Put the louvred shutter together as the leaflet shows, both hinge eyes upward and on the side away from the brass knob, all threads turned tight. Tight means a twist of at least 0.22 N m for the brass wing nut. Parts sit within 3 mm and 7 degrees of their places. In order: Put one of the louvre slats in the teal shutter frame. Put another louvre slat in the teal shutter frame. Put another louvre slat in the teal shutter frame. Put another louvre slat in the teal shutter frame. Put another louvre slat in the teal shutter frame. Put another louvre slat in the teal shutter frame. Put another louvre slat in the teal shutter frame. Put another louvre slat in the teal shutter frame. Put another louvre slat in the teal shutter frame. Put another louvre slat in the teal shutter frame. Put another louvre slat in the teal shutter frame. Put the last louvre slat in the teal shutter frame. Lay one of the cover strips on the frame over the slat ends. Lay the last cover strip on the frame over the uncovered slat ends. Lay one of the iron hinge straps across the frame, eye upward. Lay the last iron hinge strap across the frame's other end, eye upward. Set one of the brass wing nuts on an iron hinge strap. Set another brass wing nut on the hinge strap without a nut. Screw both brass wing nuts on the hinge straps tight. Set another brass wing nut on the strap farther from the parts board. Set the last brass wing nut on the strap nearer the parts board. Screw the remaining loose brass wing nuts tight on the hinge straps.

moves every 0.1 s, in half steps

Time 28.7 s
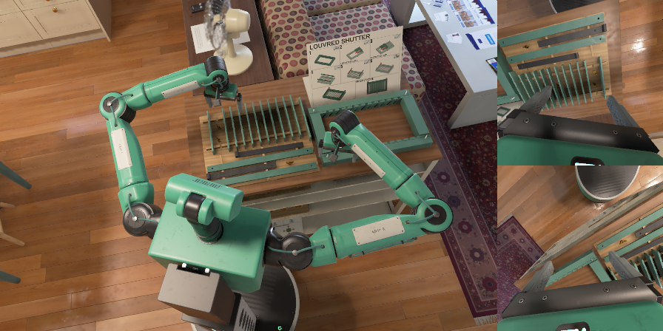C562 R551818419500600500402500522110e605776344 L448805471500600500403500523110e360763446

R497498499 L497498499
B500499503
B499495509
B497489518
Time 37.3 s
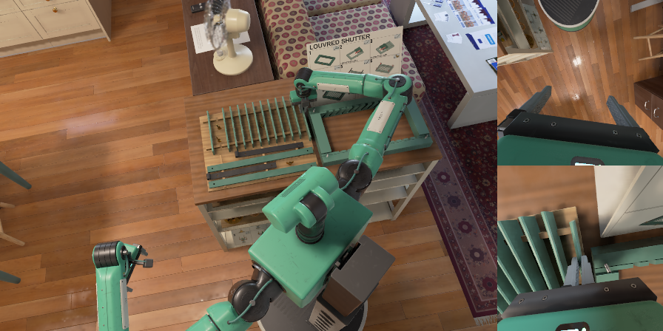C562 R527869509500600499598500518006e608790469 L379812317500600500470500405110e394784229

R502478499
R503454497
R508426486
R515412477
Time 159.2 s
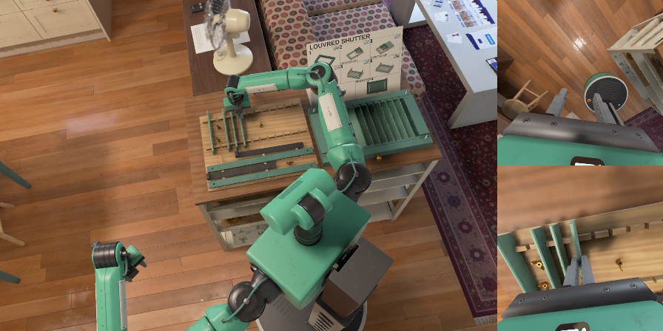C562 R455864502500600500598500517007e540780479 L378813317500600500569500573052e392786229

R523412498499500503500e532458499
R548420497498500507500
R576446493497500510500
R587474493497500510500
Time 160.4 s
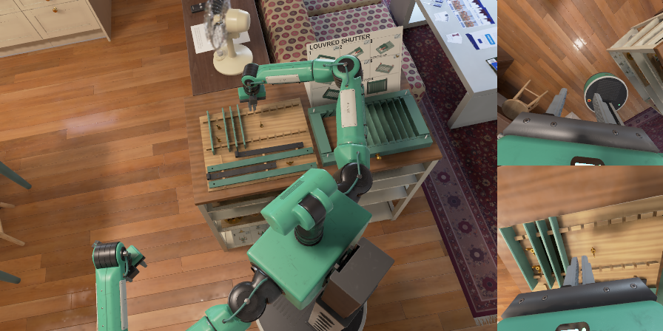C562 R469850501493600499598507517018e562773479 L379813317500600500569500573052e392786229

R454518502502500493500
R439524503501500491500
R441530503502500493500
R454530502502500495500
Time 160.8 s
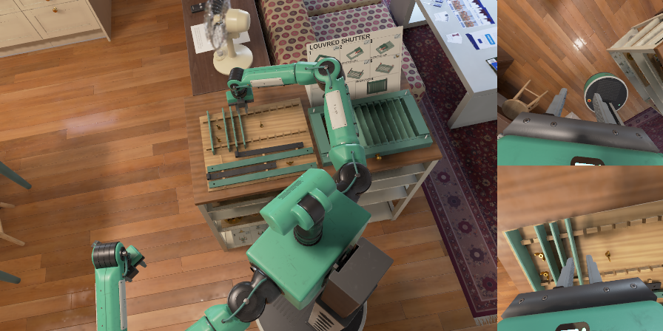C562 R457856502499600500598501517024e547775479 L378813317500600500569500573052e392786229

R473524502 L504498499
R489516500
R500508500
R502502499500500500500
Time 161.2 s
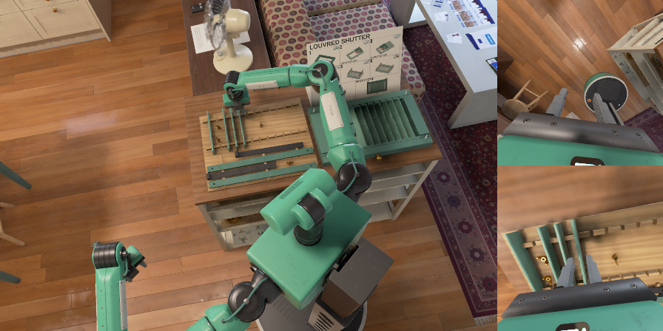C562 R454859502500600500598500517024e542777479 L378813317500600500569500573052e392786229

hold
hold
hold
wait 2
R500512500
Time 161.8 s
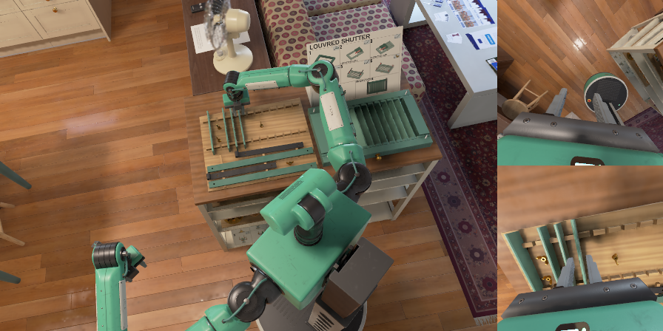C562 R454859502500600500598500517024e541777479 L378813317500600500569500573052e392786229

R499526503
R499538503
R501540502
R502534499
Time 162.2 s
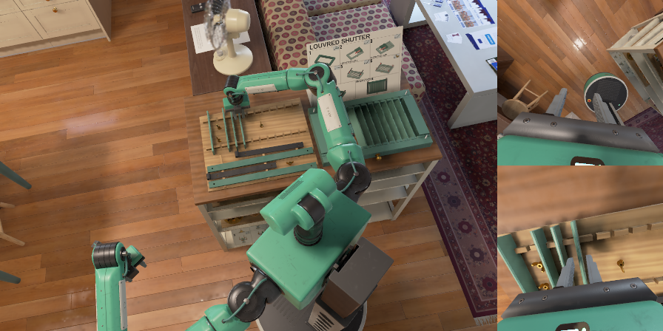C562 R454867503500600500598500517024e539781479 L378813317500600500569500573052e392786229

R502522499
R502510499
hold
hold
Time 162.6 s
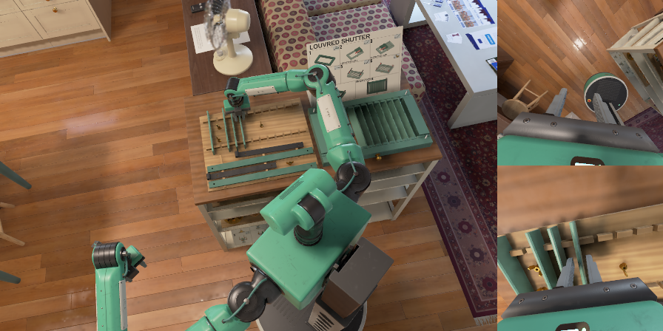C562 R454870503500600500598500517024e539782479 L378813317500600500569500573052e392786229

R502498499500500500476
hold
hold
hold
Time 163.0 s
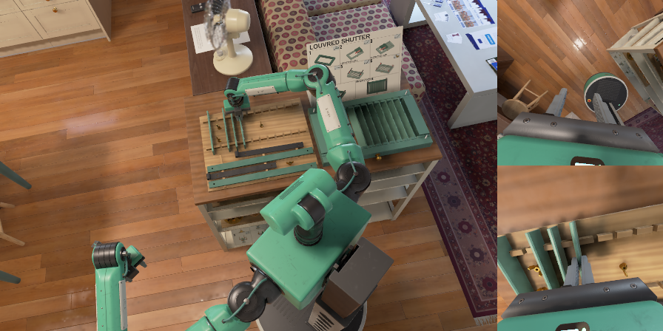C562 R454870503500600500598500517006e539782479 L378813317500600500569500573052e392786229

hold
hold
R502478499
R504454499
R510426498e516464498
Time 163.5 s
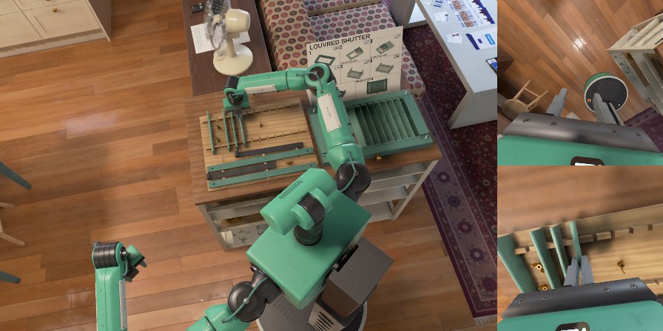C562 R454866503500600500598500517006e540780479 L378813317500600500569500573052e392786229

R523410498501500502500e532456499
R547420495500500506500e563464502
R577444495497500510500e595480503
R605474495496500512500e626500500
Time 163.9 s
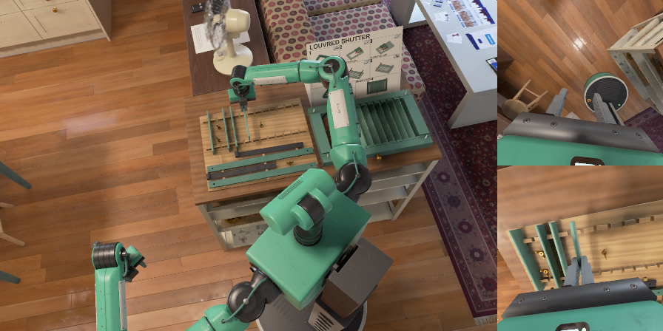C562 R463850502496600500598504517006e554773479 L378813316500600500569500573052e392786229

R619494494497500514500e638514493
R625504492496500517500e645522482
R624506490496500517500
R624504490497500514500
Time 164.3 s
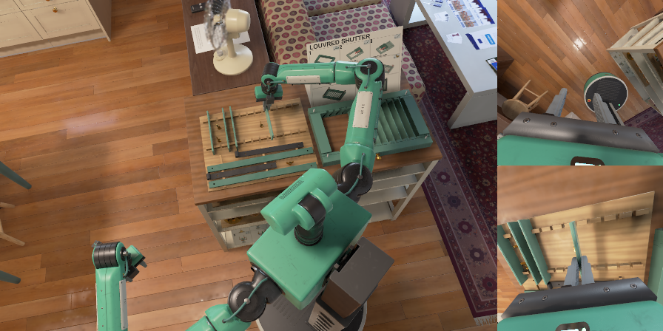C562 R485850501486599498597515517006e586777476 L379813317500600500569500573052e392786229

R624502490497500514500
R624502490496500517500
R624504490496500517500
R625504492497500514500
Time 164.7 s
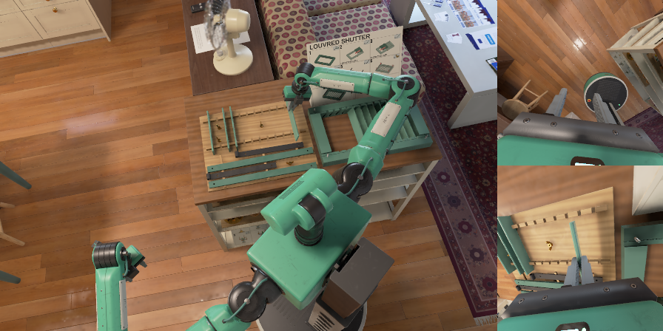C562 R515851499473596496595528516006e615788462 L378813317500600500569500573052e392786229

R622504490497500514500
R622502490497500516500e589558407
R622502490497500516500e579562402
R624502490497500516500
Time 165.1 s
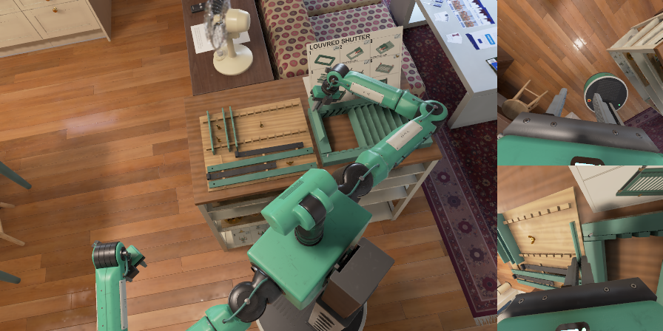C562 R542852497462592494591538516006e635801442 L379813317500600500569500573052e392786229

R625504492497500516500
R623504492497500514500e542542414
R621502491495500515500e534540419
R619504492497500516500e525534429
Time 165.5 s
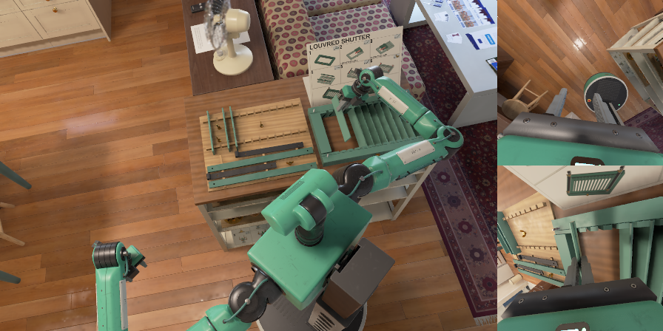C562 R565853496453588492587548515006e645811422 L379813317500600500569500573052e391786229

R610508491497500514500e518528440
R582520491498500511500e510522458
R548530493498500507500e505516473
R517532494500500504500
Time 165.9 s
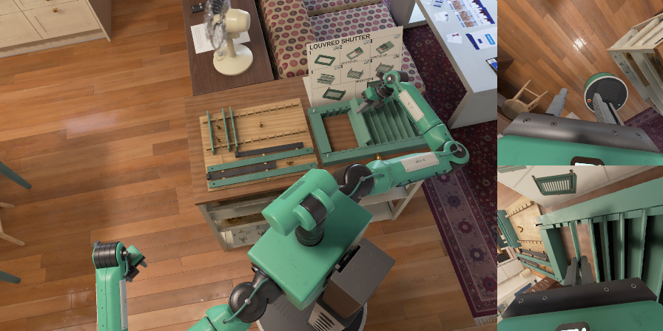C562 R586857494444582491581557514006e648816411 L379813317500600500569500573052e391786229

R498526494
R494514496
hold
hold
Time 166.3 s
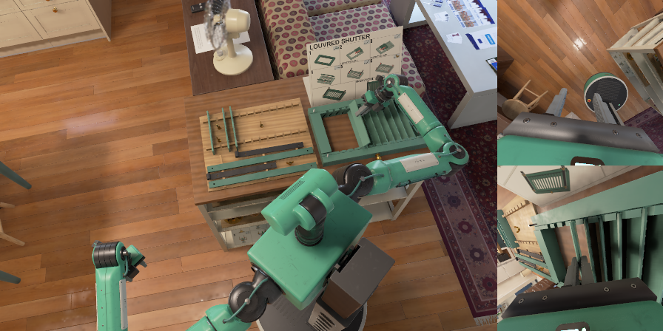C562 R586861494443582490581557514006e648816411 L378813317500600500569500573052e391786229

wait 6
R499498498
hold
hold
hold
R503496490504502500500
R506492481509506501500
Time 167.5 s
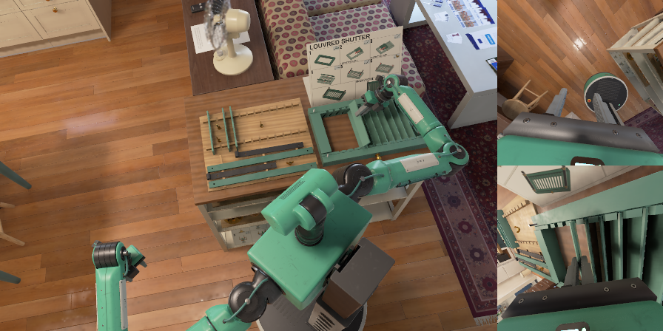C562 R586861493443582492581557514006e648817410 L378813317500600500569500573052e391786229

R509490479511508500500
R508492482508506499500
R505494490504502500500
hold
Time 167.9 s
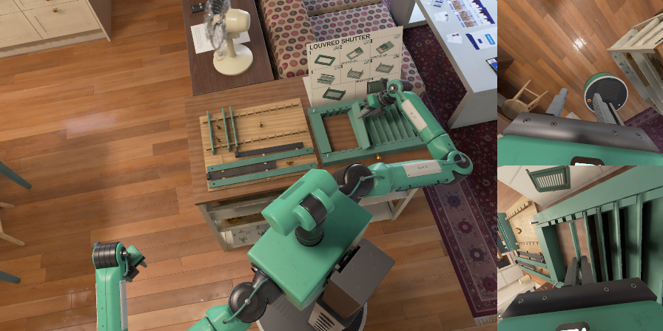C562 R587859490443582499581556514006e650818403 L379813317500600500569500573052e391786229

hold
hold
hold
hold
hold
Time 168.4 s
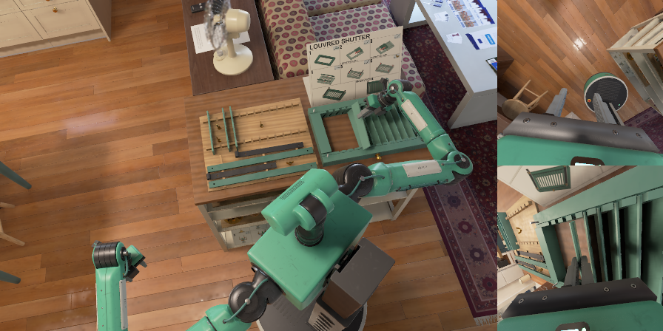C562 R587859490443582499581557514006e650818403 L379813317500600500569500573052e391786229

R496502508502502499500e498506505
R493506515e496506512
R494508517503502501500e495506515
R495506515
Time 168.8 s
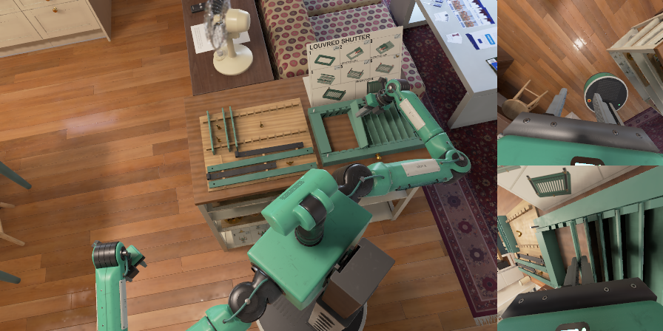C562 R586861493443582500581557514006e649819405 L378813317500600500569500573052e391786229

R495506508
R494508500
R492510496
R492510496
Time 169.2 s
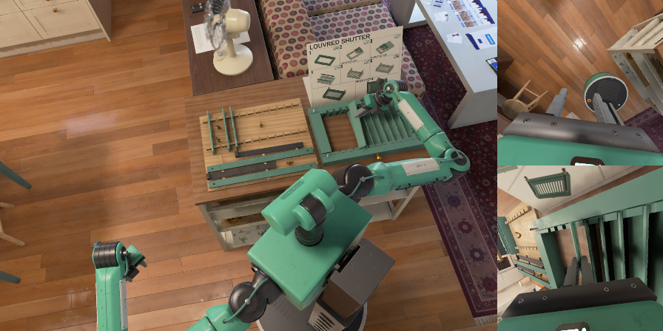C562 R584863494443582501581557514006e649819406 L379813317500600500569500573052e391786229

R492510496
R492512496
R487518494
R481524494e496510501
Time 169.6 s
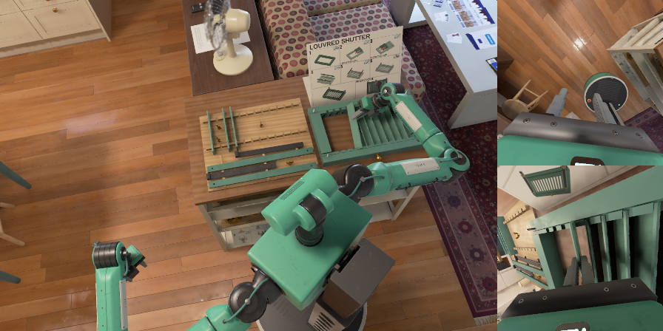C562 R582866493443582501581557514007e649819406 L379813317500600500569500573052e391786229

R481530494e494512507
R481532494
R485530495
hold
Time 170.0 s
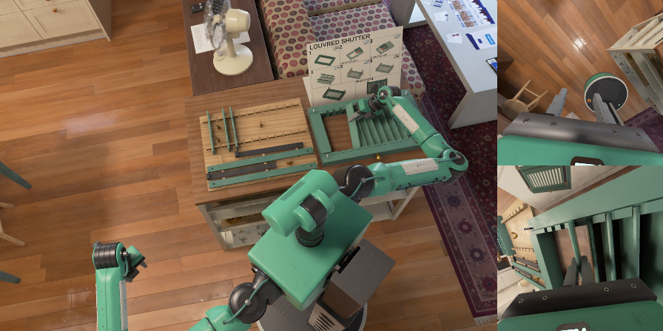C562 R579869493442582502581557515007e648821407 L379813316500600500569500573052e391786229

hold
hold
R504504499
R511494500
R518484502
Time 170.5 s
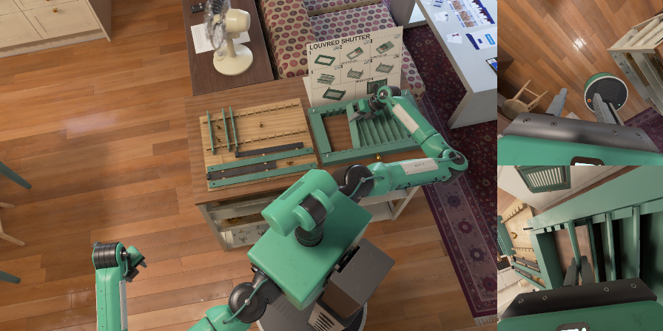C562 R580869493443582501581557514006e648821406 L378813317500600500569500573052e391786229

R520474501
R519470499493496498500e500490511
R518474497486490497500
R512482498482486496500
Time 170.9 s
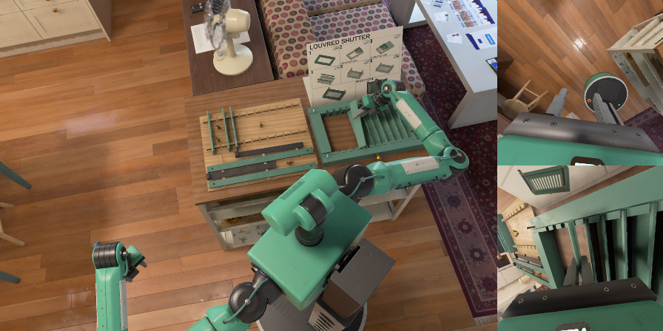C562 R584864493444583495581556514006e648818409 L379813317500600500569500573052e391786229

R507490495480486497500
R502494495486490497500
hold
hold
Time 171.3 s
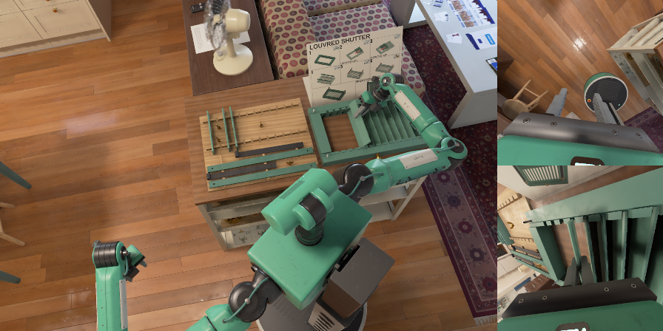C562 R584863492446583483582556514006e647814415 L378813317500600500569500573052e391786229

hold
R502498499
hold
hold
hold
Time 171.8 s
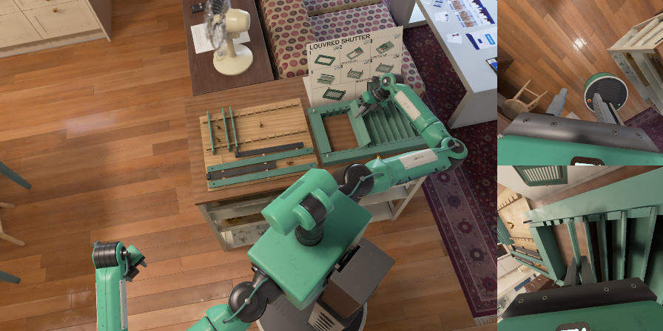C562 R585863493446583483582556514006e647814415 L379813317500600500569500573052e391786229

R497504497499498503500
R495508498
R495508498
R495506498
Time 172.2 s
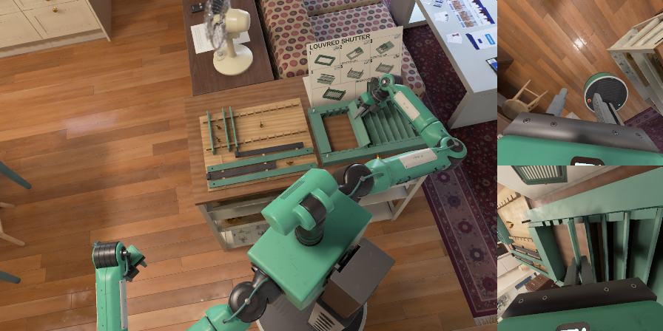C562 R584865492446582482581557514006e647815415 L379813317500600500569500573052e391786229

R493506498
R492508496
R492510496
R492512496e497508503
